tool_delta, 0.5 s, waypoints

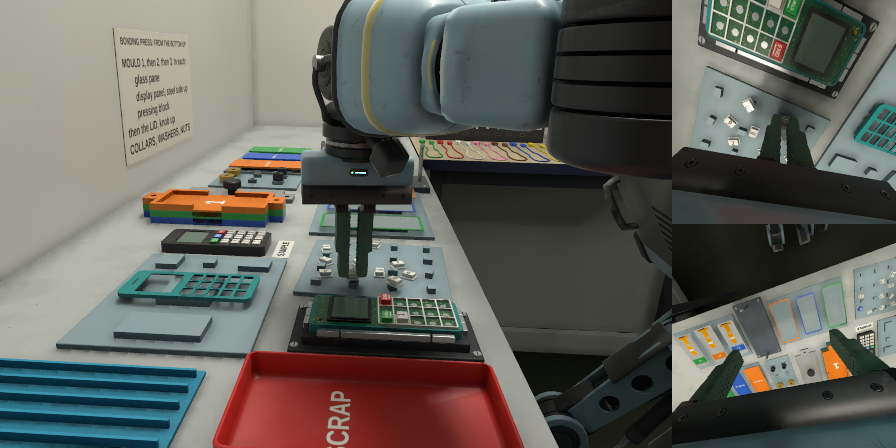R 130 -71 915, 0 100 0, -15 0 -99, 110. L 23 217 537, 0 100 0, -100 0 -8, 9. Base. Camera 250, 1 31 95, 100 -2 0

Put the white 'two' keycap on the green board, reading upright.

R500500500 L555480471500500501499 B500500500
